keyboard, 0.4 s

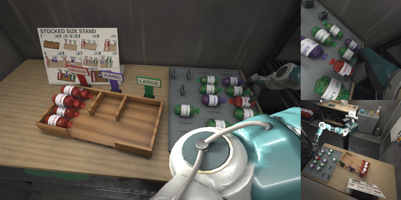R 459 510 488, 1 100 -1, 7 1 100, 40, tips 15 9 125, 15 85 126, 6 44 74, -10 40 66, -21 39 59. Base. Head -55 48. Camera 1412, 0 74 67, 100 0 0

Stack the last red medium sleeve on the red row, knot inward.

> a1 f34 w1 x2 thumb 0 2 0 index 0 -1 0
